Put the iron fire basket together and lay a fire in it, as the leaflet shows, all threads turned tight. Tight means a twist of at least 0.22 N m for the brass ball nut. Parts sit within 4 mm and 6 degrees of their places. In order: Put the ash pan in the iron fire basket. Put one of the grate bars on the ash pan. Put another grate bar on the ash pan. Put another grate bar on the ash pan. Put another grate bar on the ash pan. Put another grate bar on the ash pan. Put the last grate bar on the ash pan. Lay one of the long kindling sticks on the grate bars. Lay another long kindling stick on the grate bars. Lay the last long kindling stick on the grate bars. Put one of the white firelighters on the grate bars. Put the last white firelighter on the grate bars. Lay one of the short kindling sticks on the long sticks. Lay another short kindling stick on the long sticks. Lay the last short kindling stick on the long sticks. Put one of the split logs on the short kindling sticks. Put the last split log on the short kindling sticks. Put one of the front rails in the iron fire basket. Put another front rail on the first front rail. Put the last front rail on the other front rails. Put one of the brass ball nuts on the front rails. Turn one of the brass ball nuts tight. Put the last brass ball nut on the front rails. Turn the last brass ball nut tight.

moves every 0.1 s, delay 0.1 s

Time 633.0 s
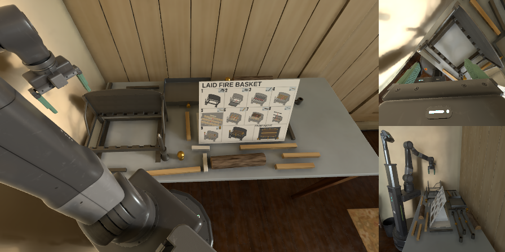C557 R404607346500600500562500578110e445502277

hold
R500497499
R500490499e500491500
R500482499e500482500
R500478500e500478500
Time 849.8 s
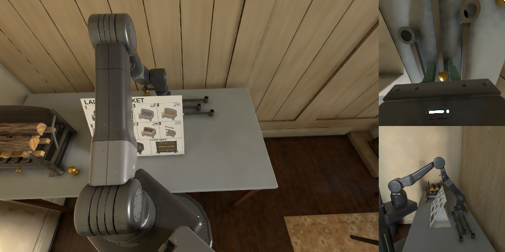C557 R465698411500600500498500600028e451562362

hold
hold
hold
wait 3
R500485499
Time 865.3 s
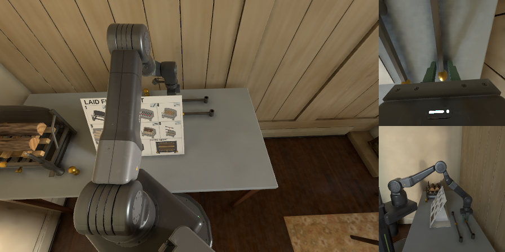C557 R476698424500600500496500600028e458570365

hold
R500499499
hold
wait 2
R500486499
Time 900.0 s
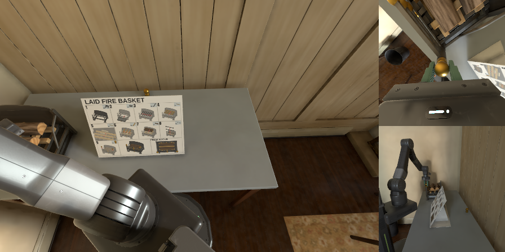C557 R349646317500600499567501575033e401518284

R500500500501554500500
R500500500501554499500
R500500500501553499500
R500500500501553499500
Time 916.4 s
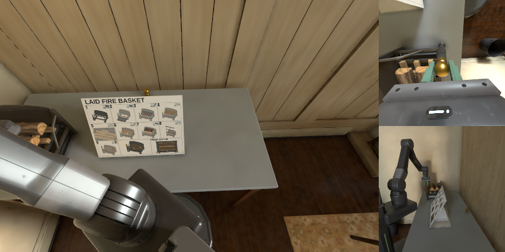C557 R349647317500600500505500400039e400518284

hold
hold
R501499499500499500500
R501499499500482500500
R501499500500461500500
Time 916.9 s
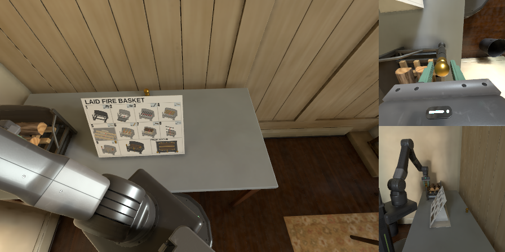C557 R349647317500600500509500400041e400518284

R501500500500450500500
R501500500500448500500
R501499499500447500500
R501499499499446500500
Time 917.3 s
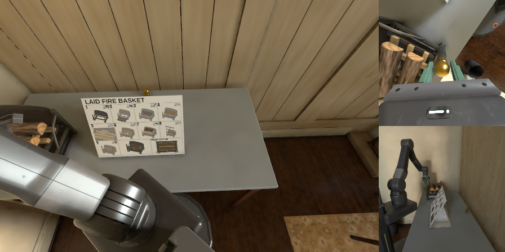C557 R349647317500600500573500431041e400519283

R501499500499446500500
R501499500500447500500
R502499500500447500500
R502500500500447500500
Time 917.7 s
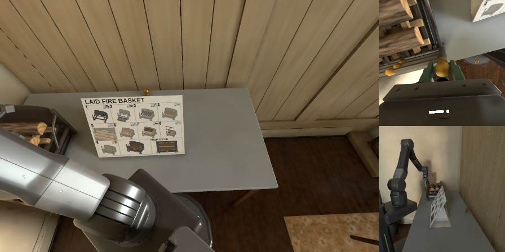C557 R349647317500600500600500504041e400518283

R501500500499447500500
R501499499499447500500
R501499500500447500500
R501499500500447500500
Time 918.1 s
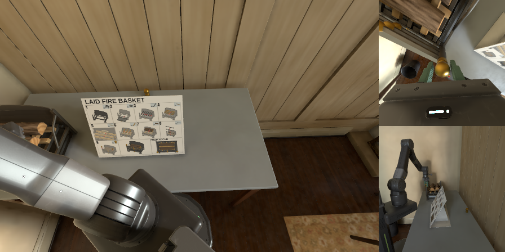C557 R349647317500600500567500574041e400519284

R501499500500447500500
R501499500500447500500
R501499499500447500500
R501499499499448500460
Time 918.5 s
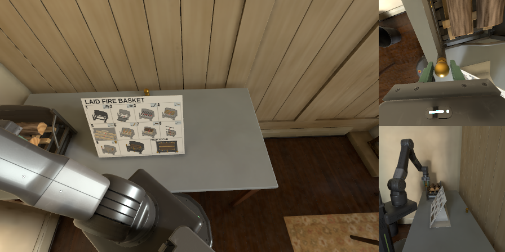C557 R349647317500600500495500600041e400519283

R501500500499464500500
R501500500500485500500
hold
R501499500501502501500
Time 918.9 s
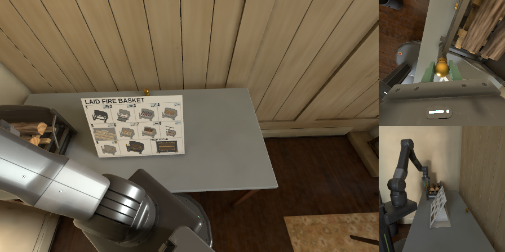C557 R349647317501600499454501589033e400519284

R501499500501517501500
R501499500501537500500
R501499500501548500500
R501499500501551500500
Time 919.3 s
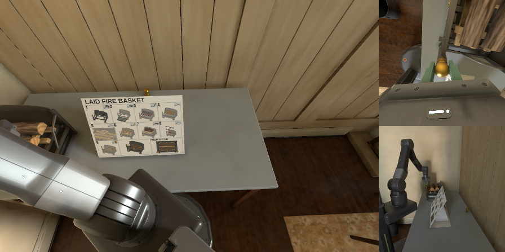C557 R349647317500600499489501599033e400519284

R501499500501551500500
R501499499501551500500
R501499499501550500500
R501499499501550500500
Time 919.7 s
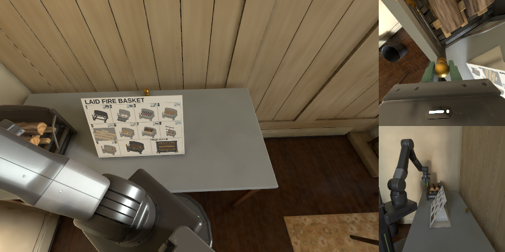C557 R349647317500600499560501580033e400519284

R501499499501551499500
R501499499501551499500
R501499499501545499500
R501499498501537499500
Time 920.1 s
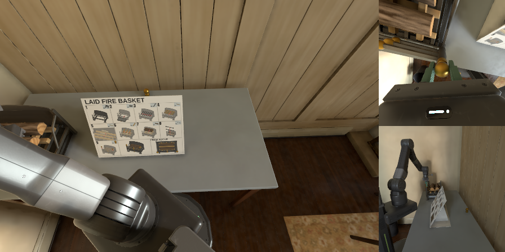C557 R349647317499600499598501518033e401518284

R501499498500533499500
R500499498500533499500
R500499498500533499500
R500499498500533499500
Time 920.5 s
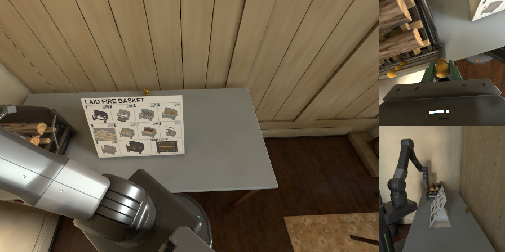C557 R349647317499600500595501469033e400518283

R500499498500533500500
R500499498500534500500
R500499499500534500500
R501499500500534500500
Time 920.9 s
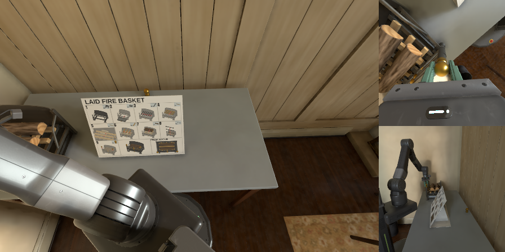C557 R349647317500600500570500428034e400519283

R501499500500523500500
R501499500500511500500
hold
hold
